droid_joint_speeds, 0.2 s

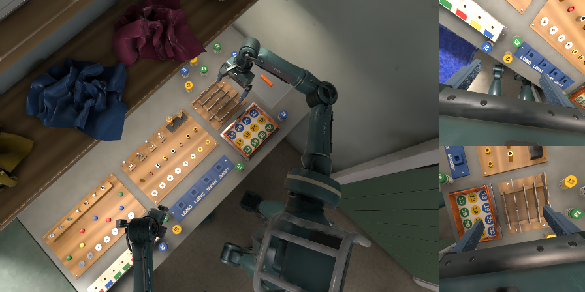R joints 68 81 -51 82 -75 96 -66, 433 -488 189, 16 36 -92, 93 -37 2, 110. L joints 108 26 -91 89 106 -97 64, 472 90 231, 0 0 -100, 0 -100 0, 110. Torso joints 277. Base. Camera 292 -33 1239, 9 -21 -97, -93 -38 0

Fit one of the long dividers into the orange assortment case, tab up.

[0.17, -0.11, -0.20, -0.09, -0.02, 0.01, 0.09, 0.00, 0.00, 0.00, 0.00, 0.00, 0.00, 0.00, 0.00, 0.00, 0.002, 0.000, 0.000, 0.00]
